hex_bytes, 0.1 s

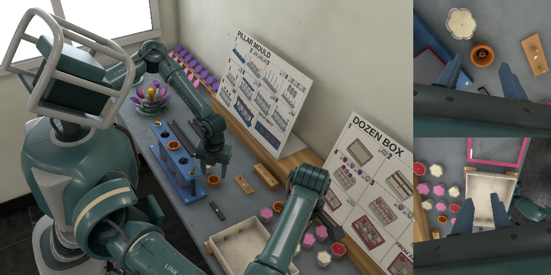R 196 762 495, 0 100 -1, -67 -1 -75, 28. L 12 938 883, 0 100 0, 96 0 -28, 58. Base. Camera 992, -1 66 75, 100 1 0

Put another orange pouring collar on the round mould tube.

800800800800800800BF97FD800868800800800799800800800
